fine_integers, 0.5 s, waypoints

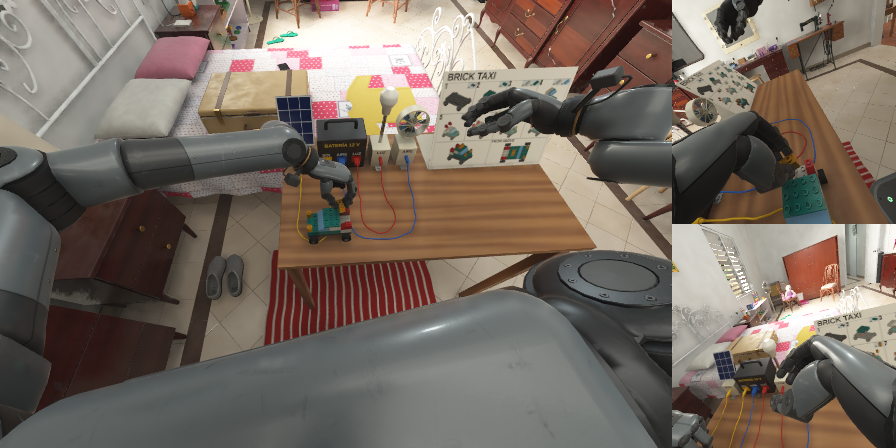R 467 -394 319, 25 77 -59, 95 -32 -1, 24, tips 17 27 123, 25 67 125, 6 67 124, -13 40 67. L 457 -105 136, -25 -6 -97, -8 100 -5, 9, tips 17 -35 123, 25 -62 124, 6 -61 124, -13 -42 57. Camera 115 -16 634, 49 -11 -86, -22 -97 0
46728,-39393,31873,-19561,-13951,-9830,2405,1693,2666,12316,2533,6691,12473,560,6749,12416,-1311,4022,6652,45735,-10456,13616,1018,-28855,792,933,1705,-3538,12264,2482,-6154,12446,560,-6088,12375,-1348,-4209,5703

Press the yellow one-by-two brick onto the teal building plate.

46751,-39352,31878,-19568,-13954,-9827,2432,1702,2687,12318,2504,6687,12473,560,6814,12420,-1319,4021,6662,45497,-7756,11719,-2505,-30089,318,0,2116,-6358,10918,2385,-4529,11826,560,-4607,11676,-1324,-4130,5747
